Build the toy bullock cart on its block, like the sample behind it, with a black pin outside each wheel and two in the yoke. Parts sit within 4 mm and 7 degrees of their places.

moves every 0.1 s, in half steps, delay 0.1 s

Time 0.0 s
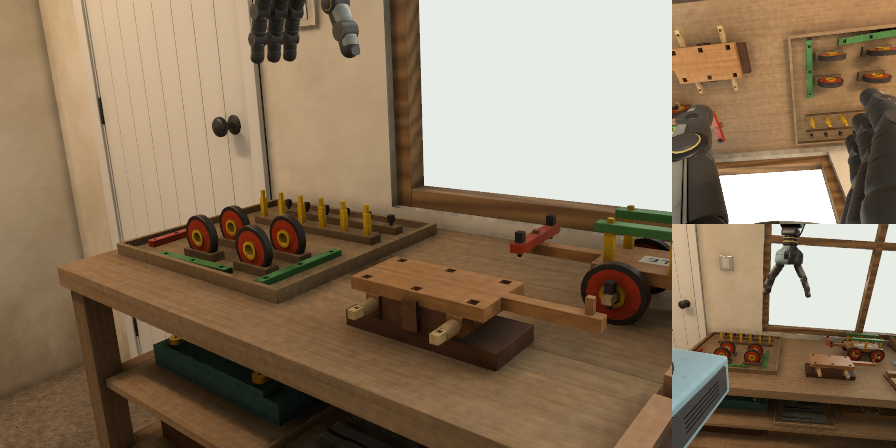C516 R488499483500600500438500578152t500408676i530590678m500590678r470590678e398378434

hold
Ri500503499r500503499
Ri500513494r500513494
Ri500520490r500520490
Ri500528483r500528483
Ri500521485r500521485
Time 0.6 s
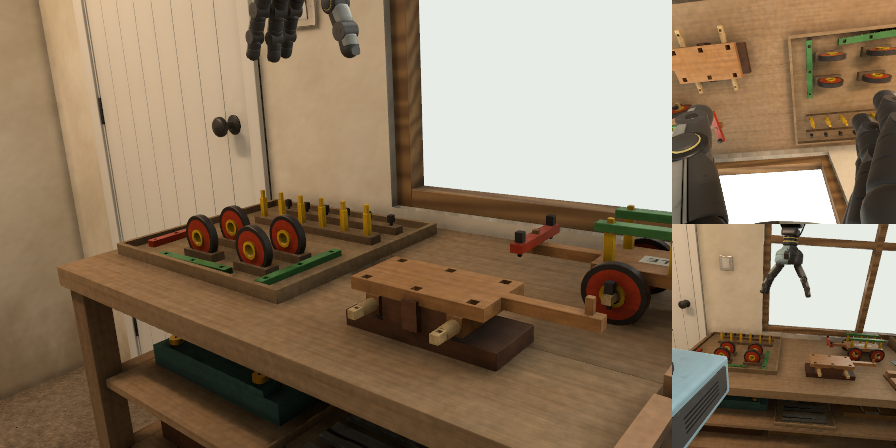C516 R488499483500600500438500579152t500408676i530606671m500590678r470606671e398378434

Ri500511491r500511491
Ri500505496r500505496
hold
Ri500507494r500507494
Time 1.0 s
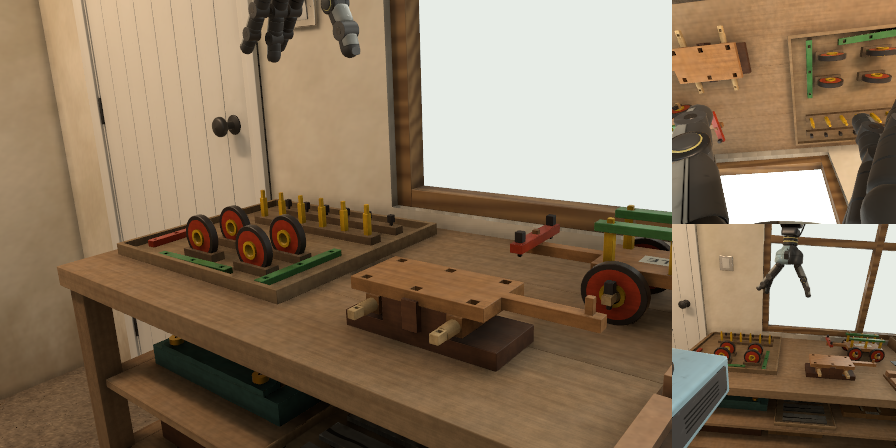C516 R488499483500600500438500579152t500407676i530619662m500590678r470619662e398378434

R500488500t500504500m500497500
R500468500t500507500i500503497m500493500r500503497
R495462512500502500500t500510500m500490500
R490474528500508500500t500510499m500490499
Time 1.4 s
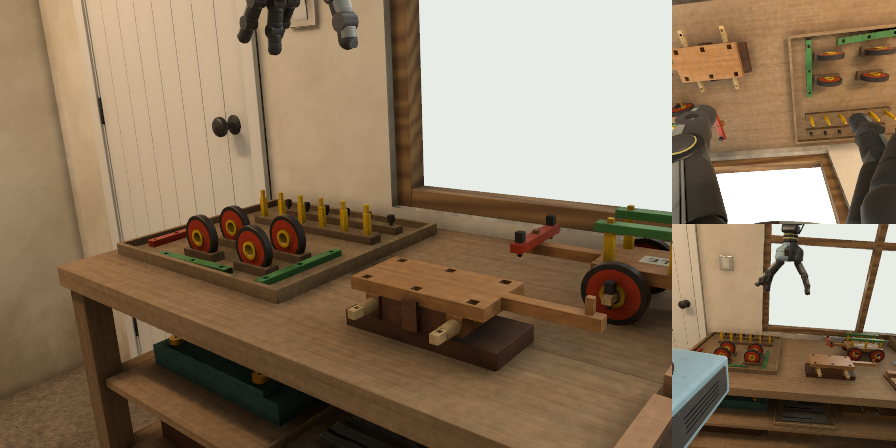C516 R488495484500600500438500579148t500413676i530624658m500584679r470624658e397377433

R484498554500514500500t500510499m500490499
R478518576502520499500t500508500m500490500
R470534594502528499500t500507500m500490500
R465546606502536499500t500506500m500489500
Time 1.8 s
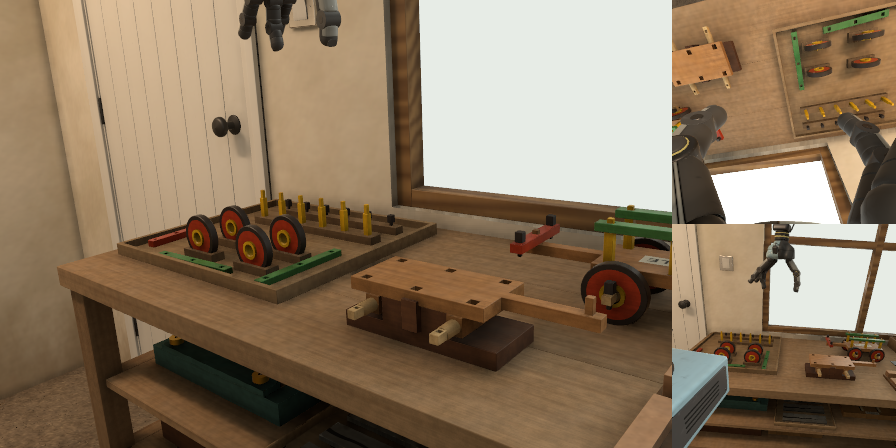C516 R484496496501600501448500585124t500424676i530625657m500571678r470625657e396378437

R464554612502540499500t500507500m500489500
R465560613503542498500t500507500m500489500
R464560612503544498500t500508500m500489500
R465562611505544497500t500508500m500489500
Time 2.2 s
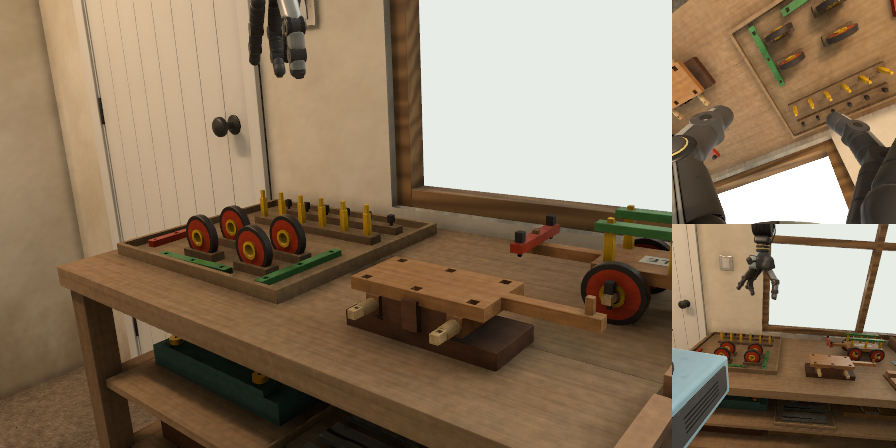C516 R477507519501600501475499597103t500431676i530625657m500558678r470625657e399382450

R465564611505544497500t500509499m500488500
R464566609506546499500t500509499m500488500
R464566609504546500500t500509500m500488500
R466568608504546500500t500509500m500489500
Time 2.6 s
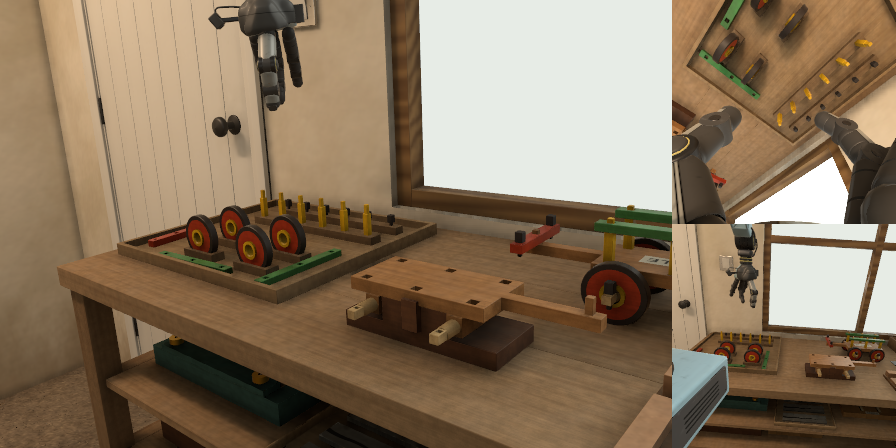C516 R470521542503600503509497600080t500441676i530625657m500544678r470625657e400390466

R468570607505546497500t500510500m500489500
R469572604505544497500t500510500m500488500
R466574604506542499500t500511500m500488500
R468576603506542499500t500511500m500495500
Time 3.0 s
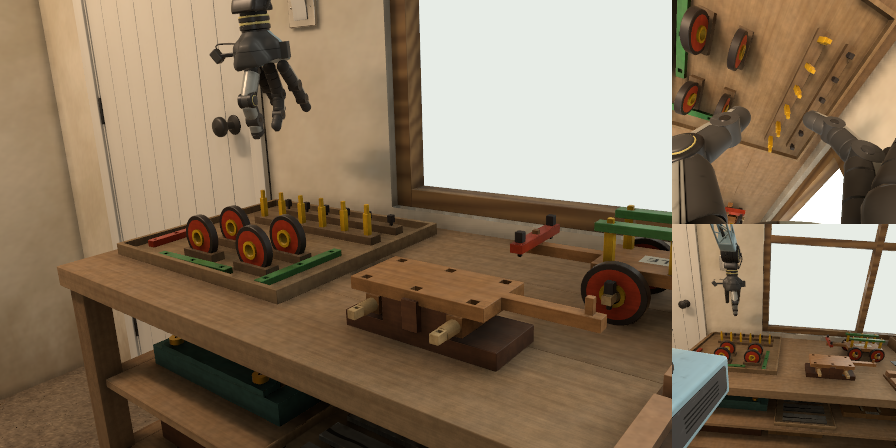C516 R463535565505600504540494591055t500452676i530625657m500530678r470625657e399402484

R472574593506538499500t500512500m500495500
R474570585506532499500t500512500m500497500
R481564568504526500500t500512500m500497500
R483556553504520500500t500512500
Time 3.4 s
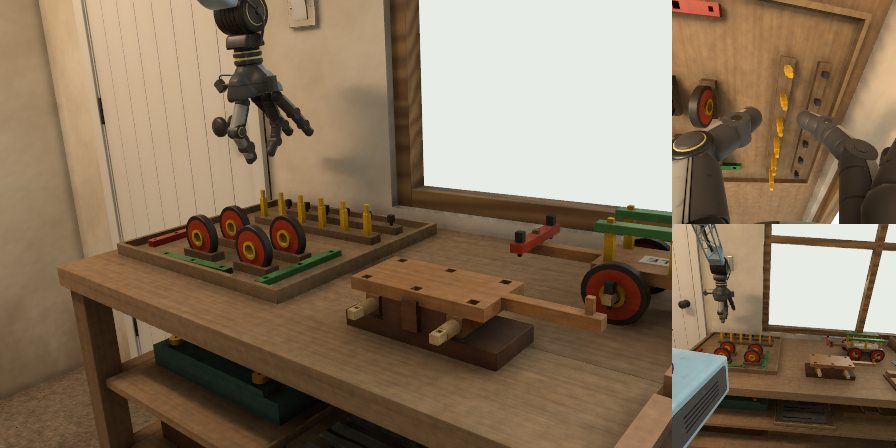C516 R457551584506600506563492577036t500465676i530625657m500524678r470625657e397416501

R492546534503512498500t500503499i500499501m500493498r500499501
R495536516t500510497i500494505m500480493r500494505
R498524505t500502500i500501500m500501500r500501500
R500510500t500503500i500501499m500501501r500501499
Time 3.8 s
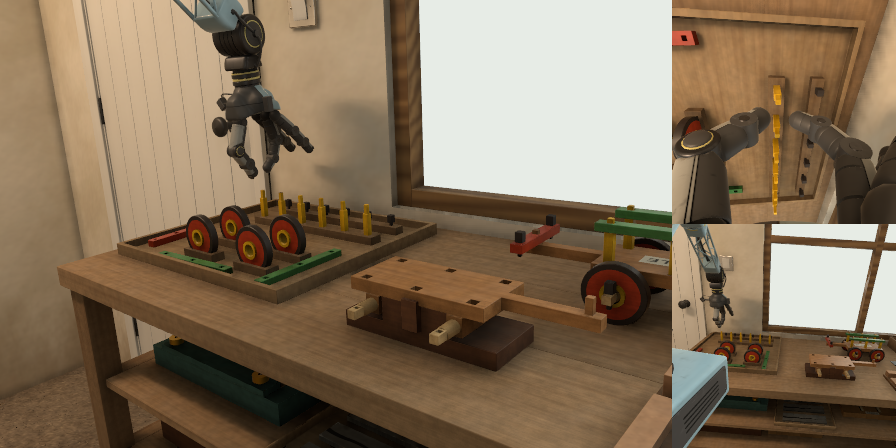C516 R455560590507600506568491572014t500474675i530622659m500512674r470622659e395425508

Rt500500502i500503497m500511504r500503497
Rt500500501
hold
hold
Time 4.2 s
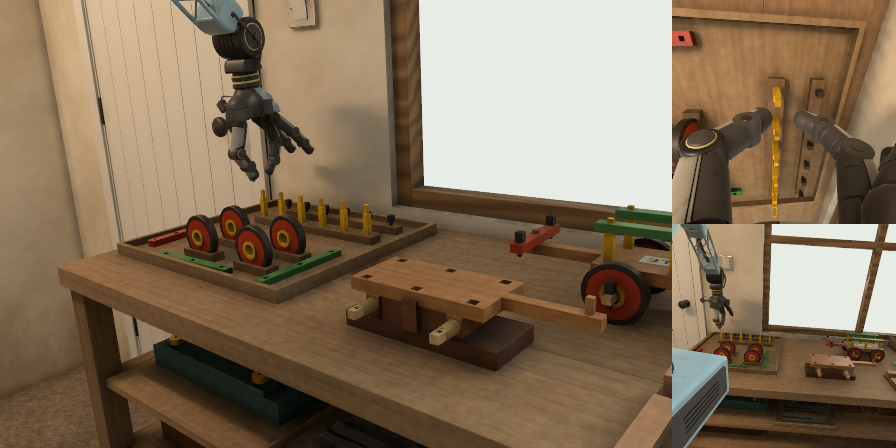C516 R455560590507600507568490572023t500475676i530624657m500521678r470624657e396426508

R499518498
R499536498
R500556496
R500562496
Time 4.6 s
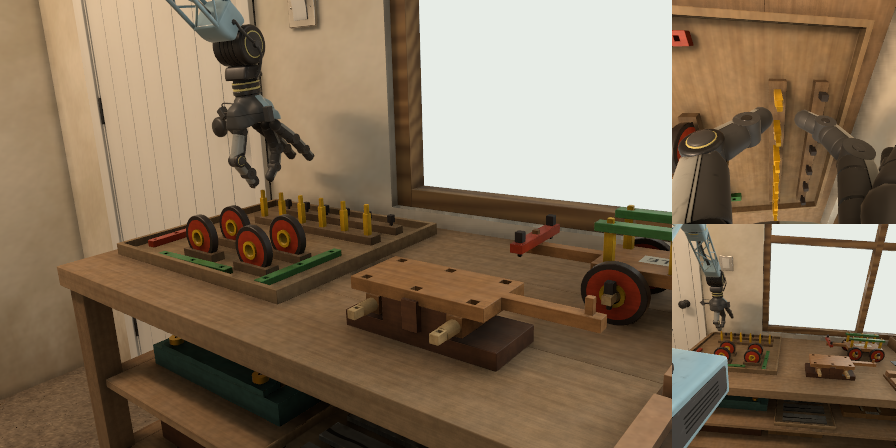C516 R455566590507600507568491572024t500475676i530624657m500522678r470624657e396428509

R498562497501498502500
R499554498
R501542497
R500530500
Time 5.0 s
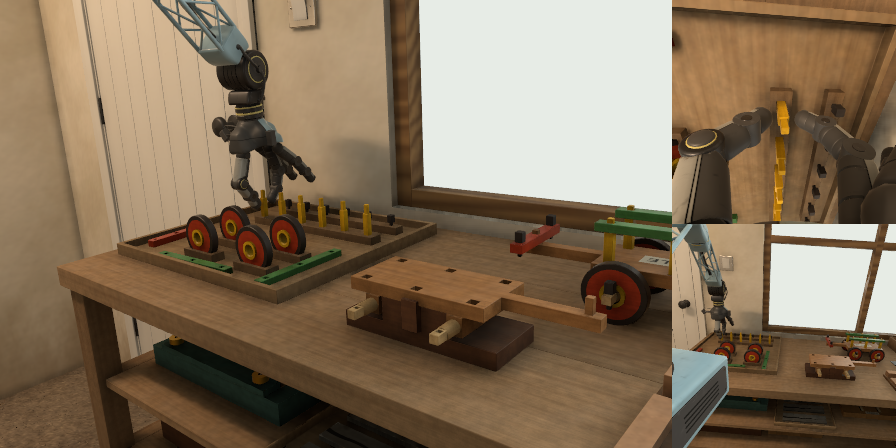C516 R455578590506600507568491573024t500475676i530624657m500522678r470624657e399435512

R498516501
hold
R500498500
Rt500502500m500498500
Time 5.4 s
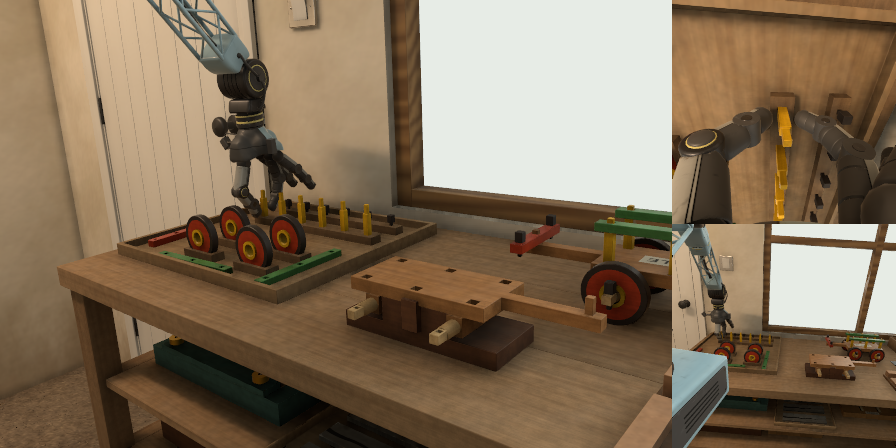C516 R454581590506600507568491573024t500475676i530624657m500522678r470624657e400437513

Rt500505500m500494500
Rt500505500
Rt500505500m500494500
Rt500505500m500494500
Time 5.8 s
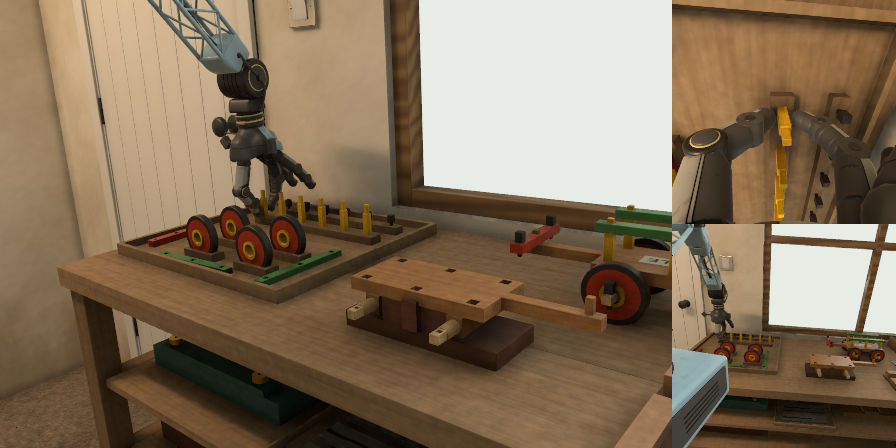C516 R455581590506600507568491573015t500479676i530624657m500517678r470624657e400437513

Rt500505500m500494500
Rt500505500m500494500
Rt500509496i500498502m500485493r500498502
Rt500519491i500495504m500470483r500495504
Rt500527485i500493506m500459473r500493506
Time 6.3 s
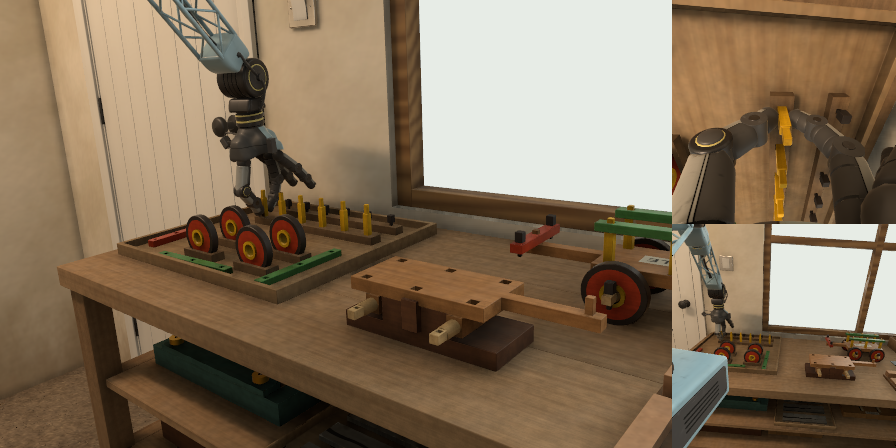C516 R455581590506600507568491573007t500483676i530624657m500513679r470624657e400437513

Rt500526486i500492506m500461475r500492506
Rt500527486i500492506m500459475r500492506
Rt500526487i500492506r500492506
Ri500492505r500492505
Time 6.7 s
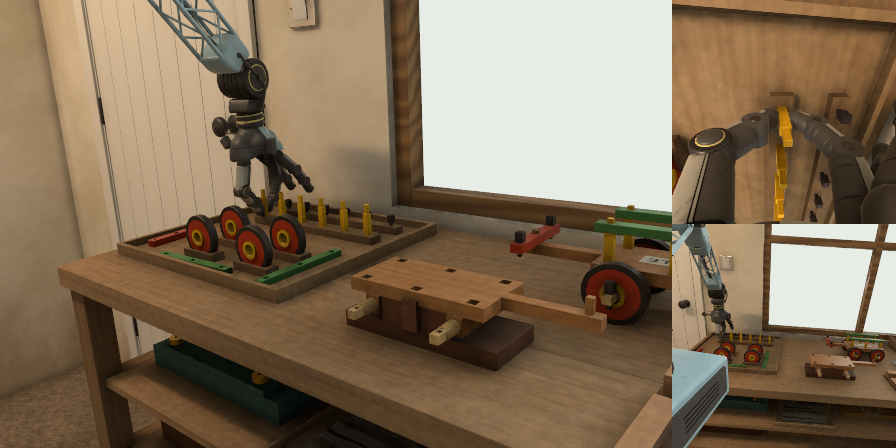C516 R455581590506600507568491573005t500484675i530615664m500512678r470615664e400437513

Ri500492505r500492505
R500496500i500492505r500492505e491500505
R500482500i500492504r500492504e489490501
R500466500i500492504r500492504
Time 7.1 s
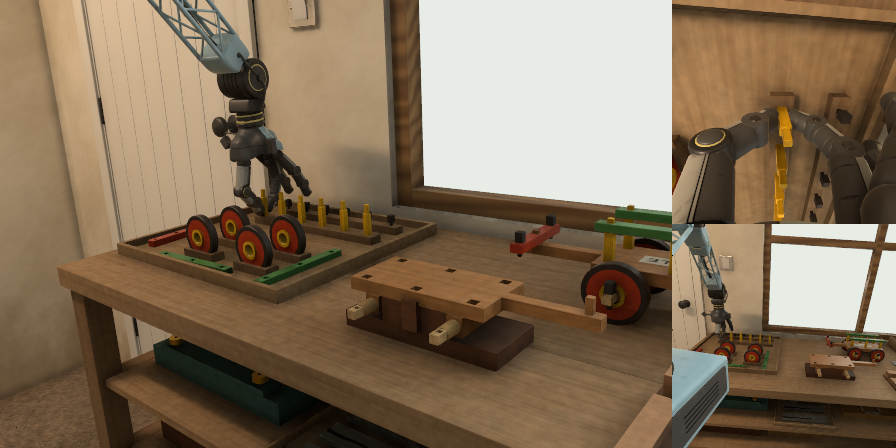C516 R455581590506600507568491573005t500484675i530606670m500512678r470606670e399437513

R501450497i500493504r500493504
R501444497
R505432493i500496502r500496502
R512424480
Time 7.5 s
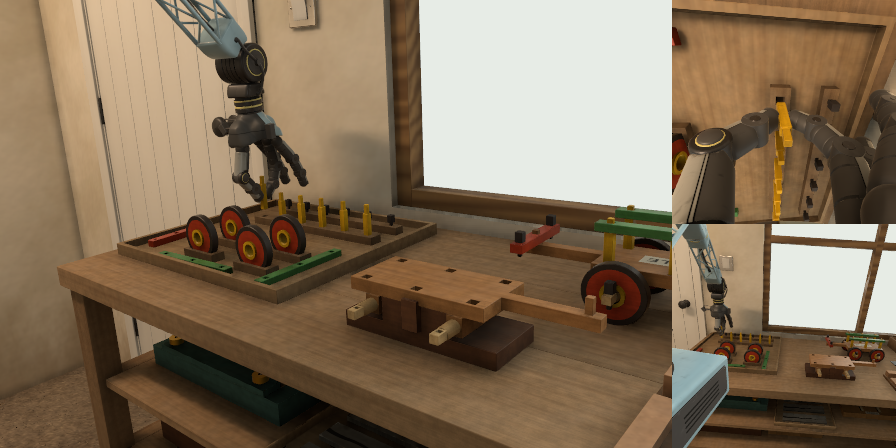C516 R455571590506600507568490573005t500484675i530597675m500512678r470597675e397431511

R528416452
R542418427
R555430405
R561444395
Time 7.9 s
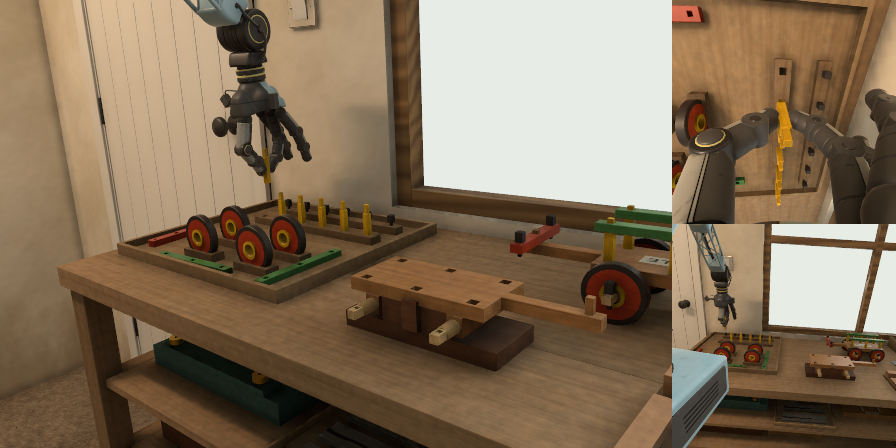C516 R460555581506600508568490573005t500484675i530595676m500512678r470595676e398419502

R564458389
R565466386
R567474382
R567480382
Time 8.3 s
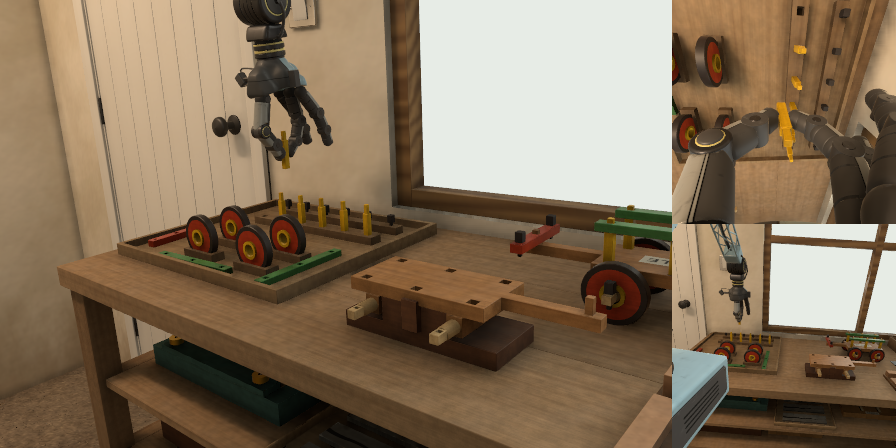C516 R472545558506600508568490573005t500484675i530595676m500512678r470595676e403407488

R567484382
R566488383
R566492383
R568494384
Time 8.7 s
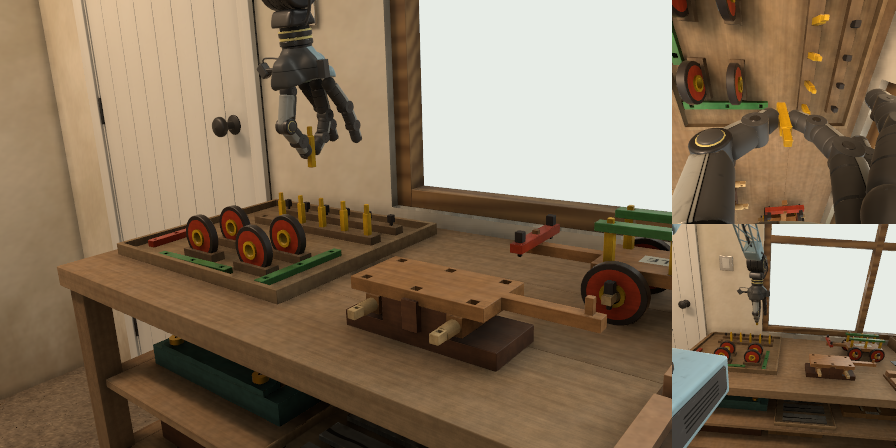C516 R486542533506600508568490573005t500484675i530595676m500512678r470595676e410401474

R567498382497500499500
R567500382
R567500382
R567502382e534502447
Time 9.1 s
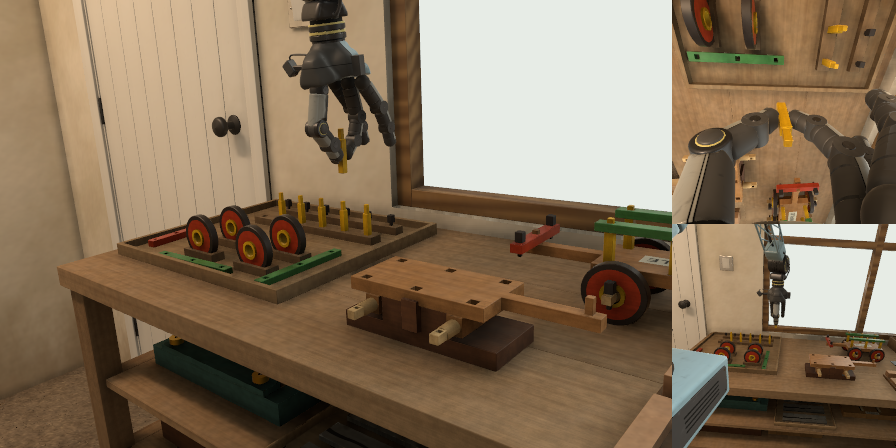C516 R500541509506600507568491573005t500484675i530595676m500512678r470595676e418400462

R567506382e535506448
R566508383e536510446
R566510383e540514444
R566512381e541518443
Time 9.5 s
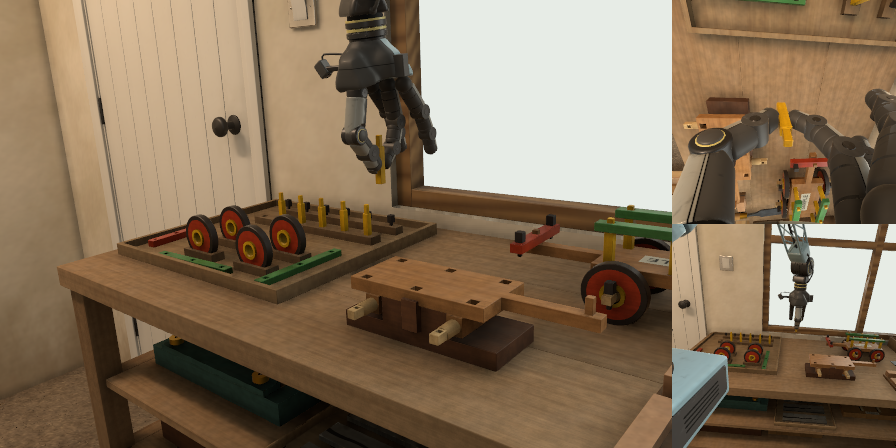C516 R514542485506600507568491573005t500484675i530595676m500512678r470595676e425401450

R567514382e541522443
R566516383501502497500e541526443
R565520386
R563520387
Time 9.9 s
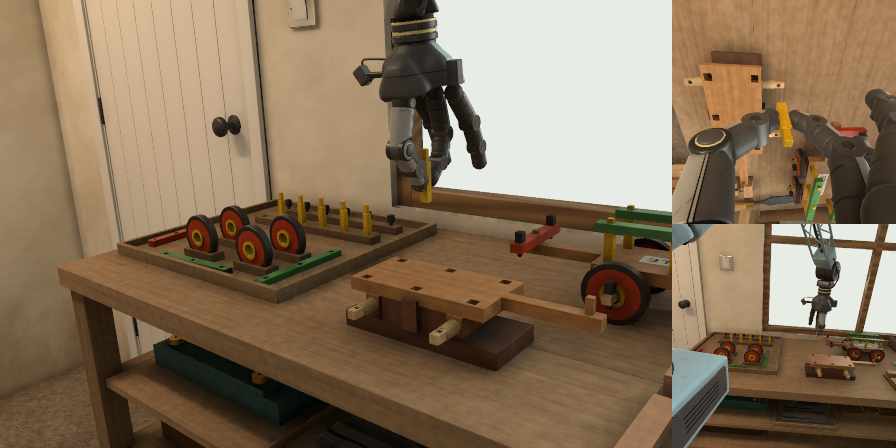C516 R528545460506600507568491573005t500484675i530595676m500512678r470595676e434406438

R561524395
R553526406
R543530426
R532530443
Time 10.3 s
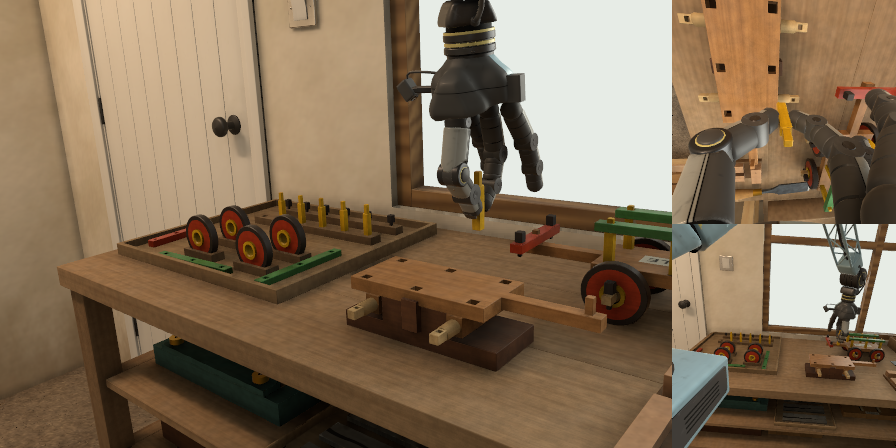C516 R541550438507600507568490573005t500484675i530595676m500512678r470595676e443413426

R518530467
R506528485
R501516497
R500506500
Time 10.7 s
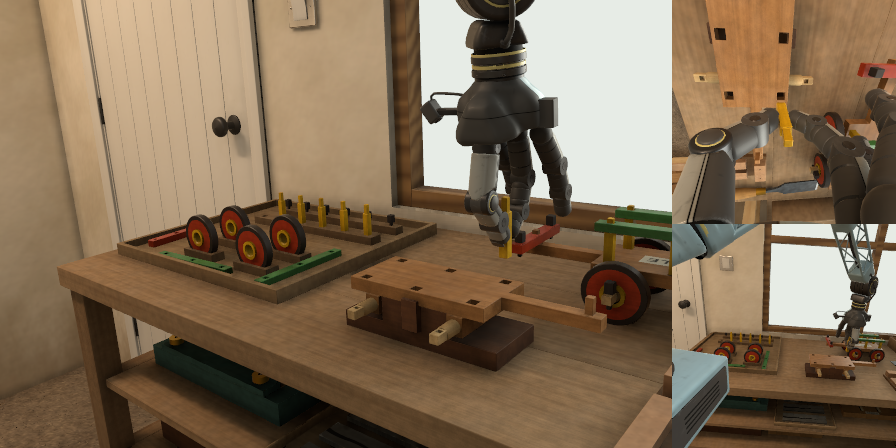C516 R546556430507600507568490573005t500484675i530595676m500512678r470595676e448419421

hold
hold
R499512503501498502500
R500526504504498503500
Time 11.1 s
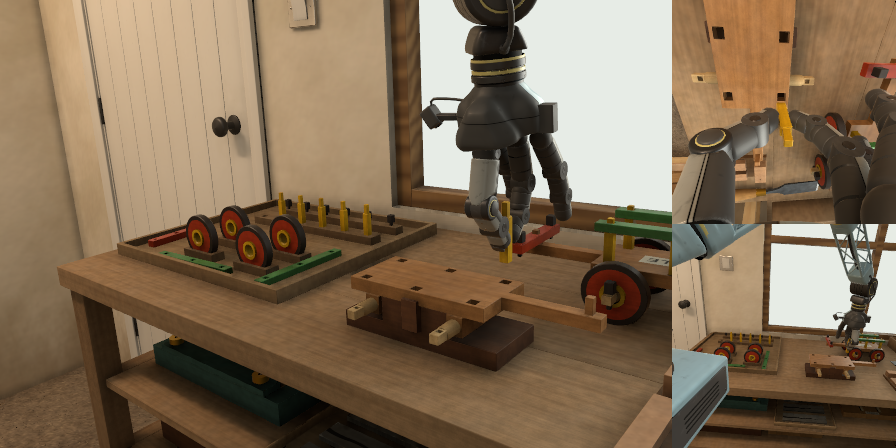C516 R546557430507599507568490573005t500484675i530595676m500512678r470595676e448420422

R501532502
R503528501504500500500
R499524503505500502500
R500522500
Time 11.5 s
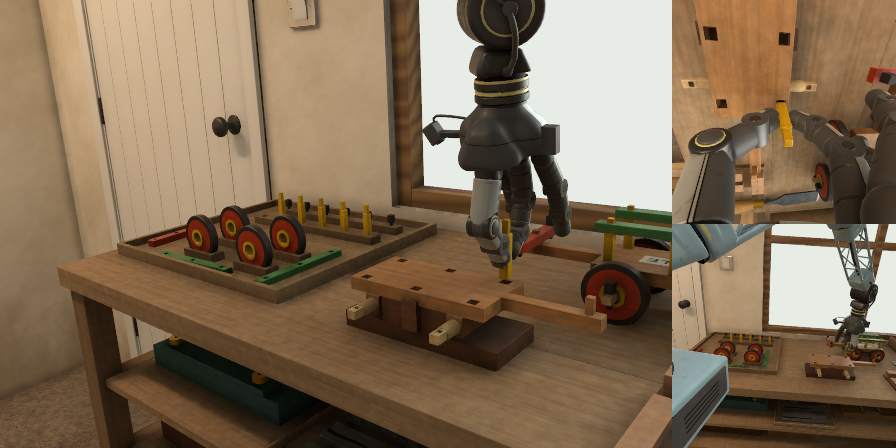C516 R546564430506599510568489573005t500484675i530595676m500512678r470595676e450423420

R503520496505500504500
R501522497506500506500
R503524496506500506500
R500524500
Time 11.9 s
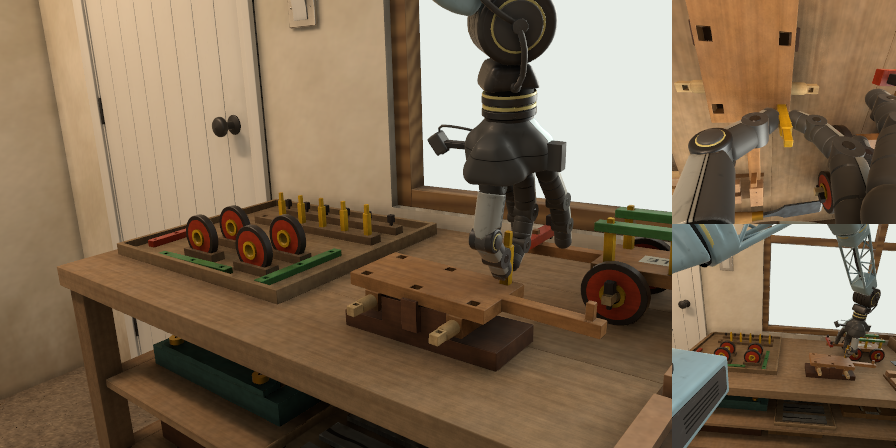C516 R546567430503599513568489572005t500484675i530595676m500512678r470595676e453427417

R498518501
R497510502
R494500506494500494500
R491492509489500488500
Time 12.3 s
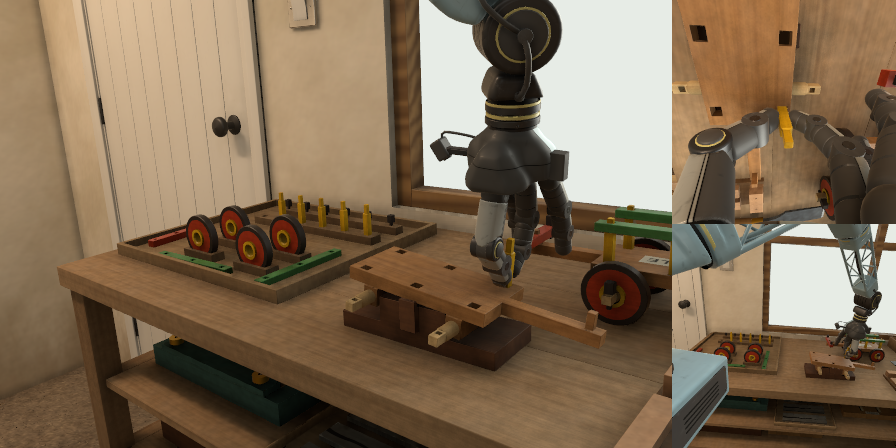C516 R546569430502599514568488572005t500484675i530595676m500512678r470595676e454429416

R491490509
hold
hold
hold
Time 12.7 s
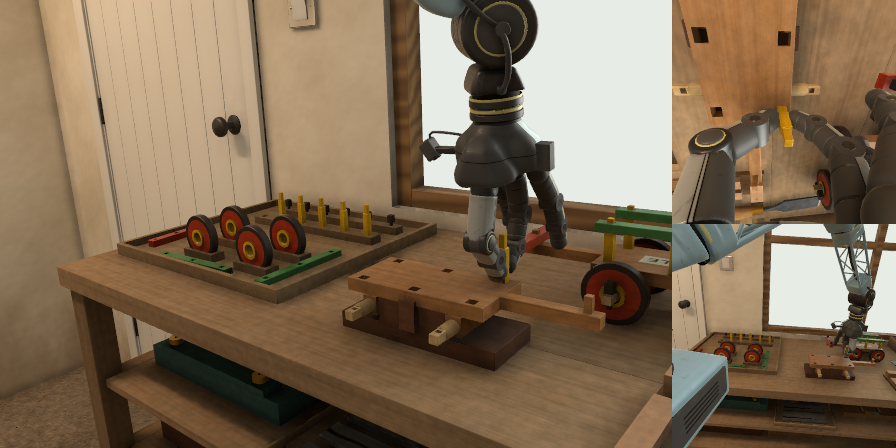C516 R545568431507599509567488573005t500484675i530595676m500512678r470595676e451425420

hold
hold
Rt500513494m500477489
Rt500499500m500499500
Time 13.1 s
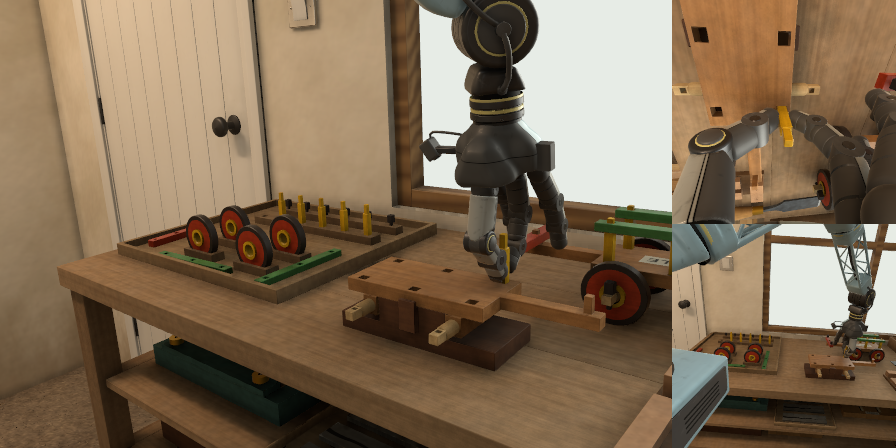C516 R545568431507599509567489573005t500484675i530595676m500512678r470595676e451425420

Rm500501500
hold
Rt500500499
Rt500499500m500500499
Rt500495500i500502499m500504500r500502499
Rt500491500i500514493m500509499r500514493
Ri500520489r500520489
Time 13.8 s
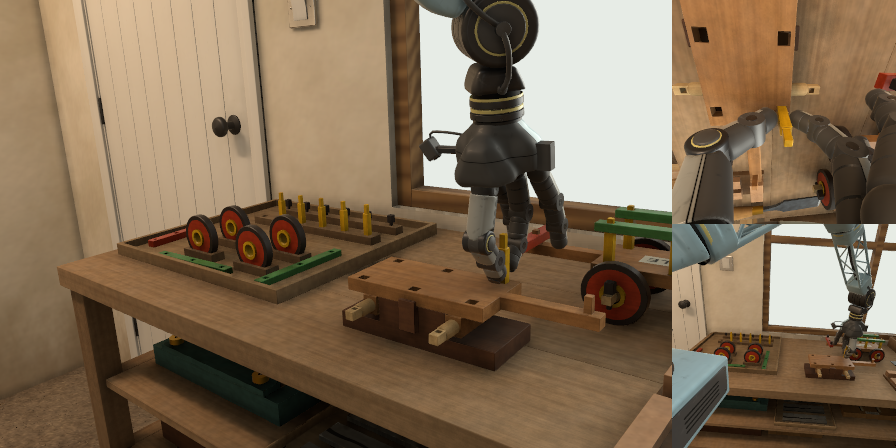C516 R545567431507599509567489573014t500479675i530596675m500517678r470596675e451425420

Rt500496501m500505500
Rt500500501i500515489r500515489
Ri500511491r500511491
Ri500509493m500499500r500509493
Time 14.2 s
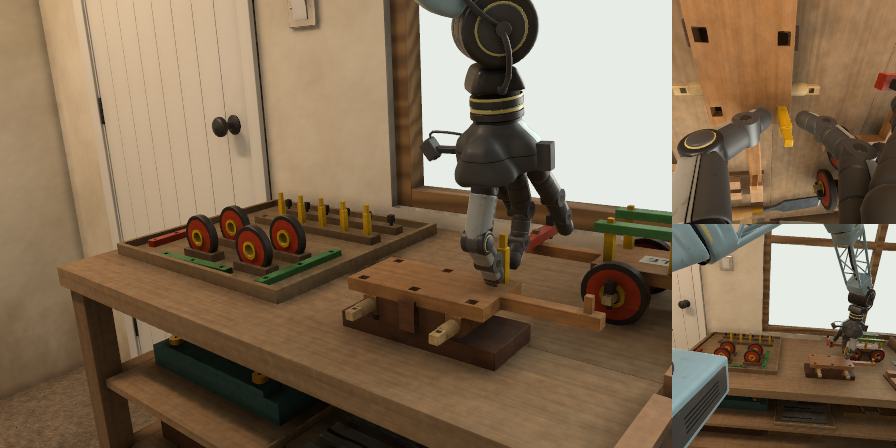C516 R545567431507599509567489573026t500474676i530618663m500523678r470618663e451425420

Rt500501500
hold
hold
R500472500
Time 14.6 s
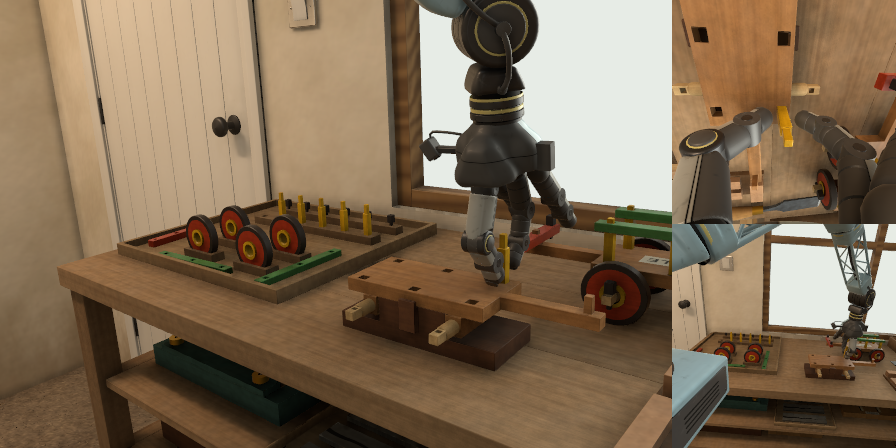C516 R545567431507599509567489573024t500475676i530625657m500523678r470625657e451425420

R500442500
R500414500
R497412504
R490430519
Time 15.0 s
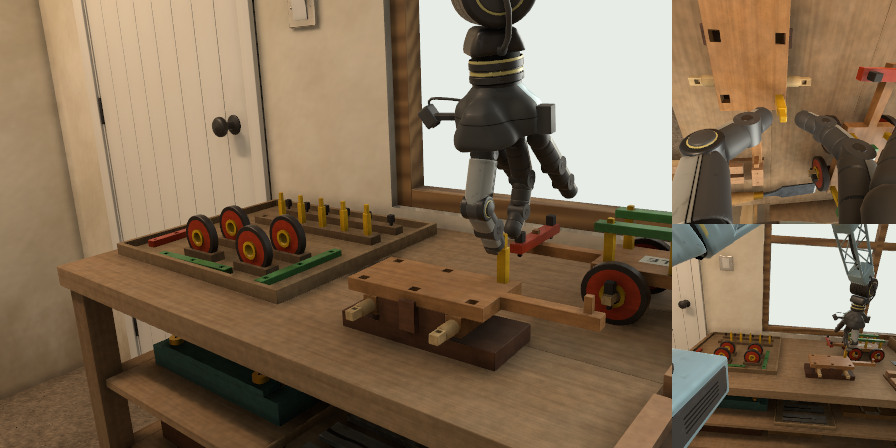C516 R545555431508599509567488573024t500475676i530624657m500522678r470624657e448419420

R477456540
R463478569498500501500
R456484589
R445492604e466472562
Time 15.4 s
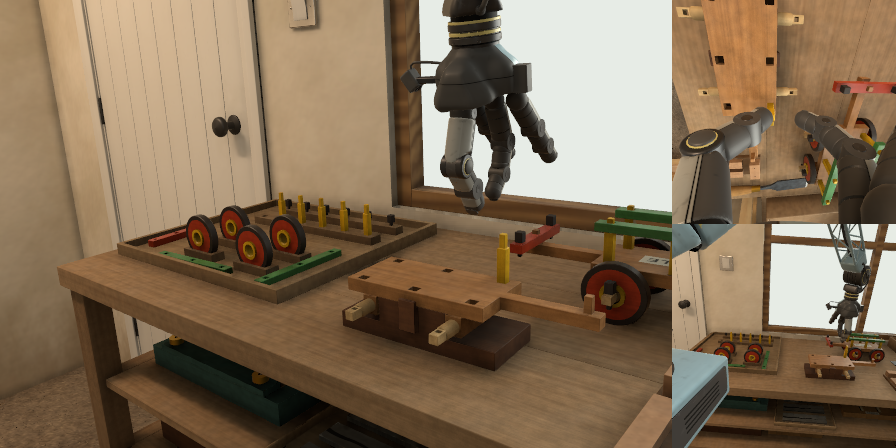C516 R540546441507599509567489573024t500475676i530624657m500522678r470624657e442411424

R439494609
R437500613
R438500615
R439504616
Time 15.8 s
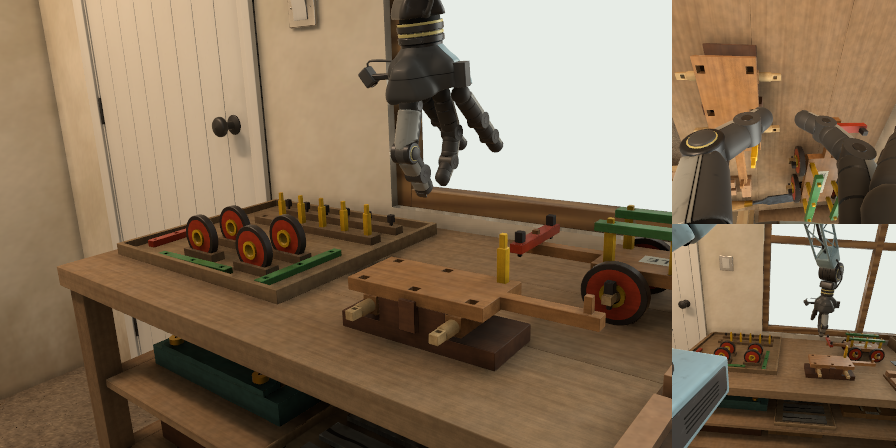C516 R527545464508599508567489573024t500475676i530624657m500522678r470624657e435406437

R439504616
R438506615
R440506614
R439508612498500501500
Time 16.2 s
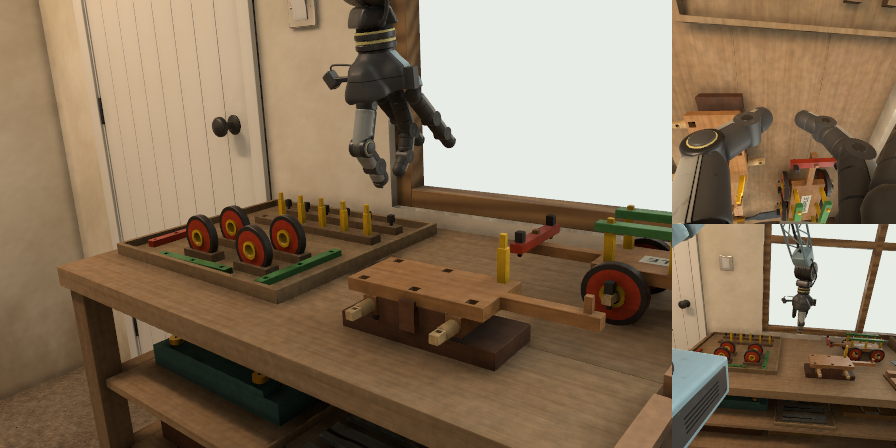C516 R515546488507599508567489573024t500475676i530624657m500522678r470624657e428403450

R438510615
R438512615
R440512614
R439512612
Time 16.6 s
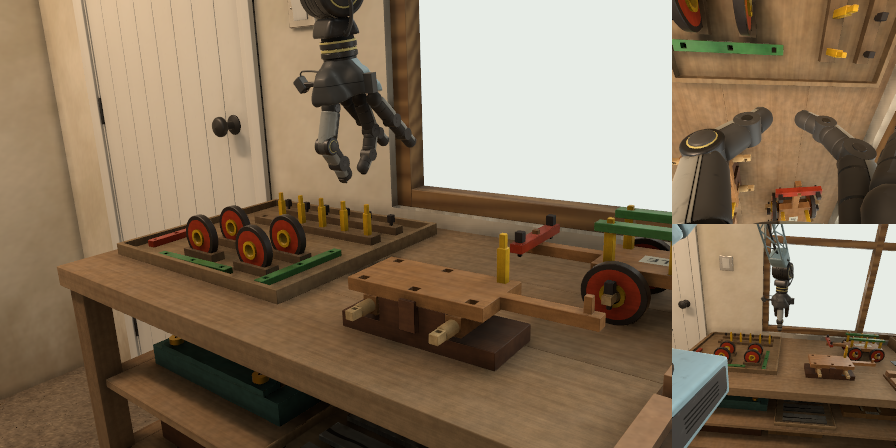C516 R502549512507599507568490573024t500475676i530624657m500522678r470624657e421404463

R437514613
R438514615
R440516614
R440518614501500502500e467528569
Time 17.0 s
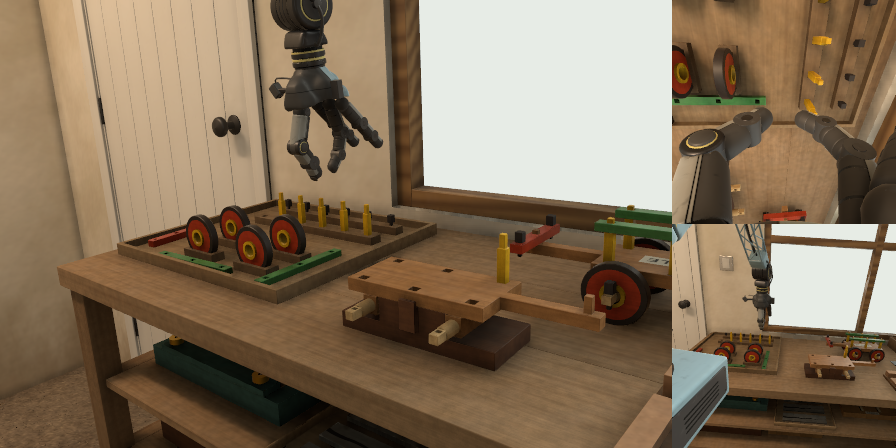C516 R489551536507599507568490573024t500475676i530624657m500522678r470624657e415407476

R440520614
R440522611500500500500
R440524606
R445524599500500500500
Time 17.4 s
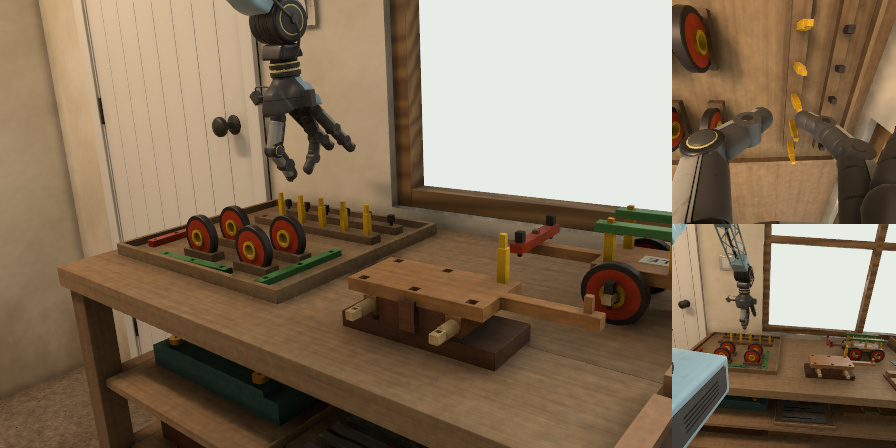C516 R476556559506600507568491573024t500475676i530624657m500522678r470624657e408414491

R453526588
R464528571
R470528553
R482528533
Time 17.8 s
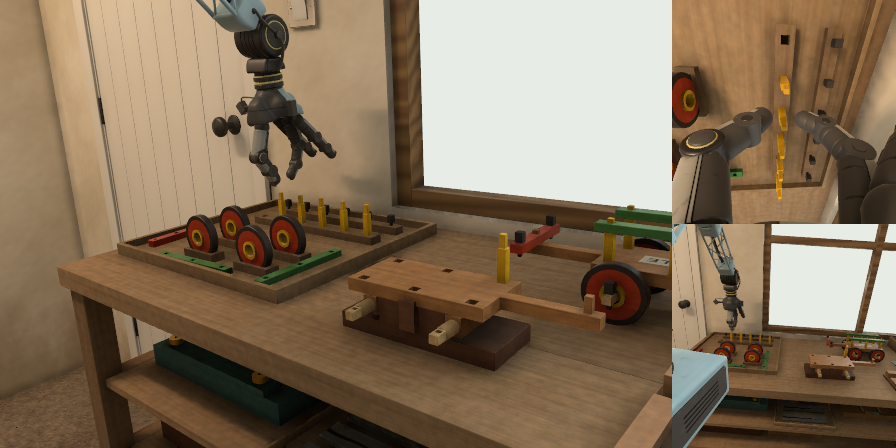C516 R467562576506600506568491573024t500475676i530624657m500522678r470624657e403422502

R492526514
R499516503
hold
hold
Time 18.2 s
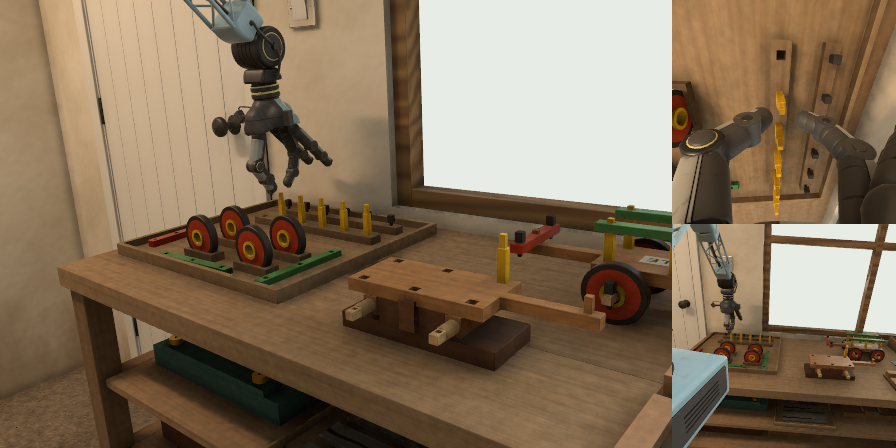C516 R465566580506600507568491573024t500475676i530624657m500522678r470624657e402427505

hold
hold
R502520499
R502540499
R502556499
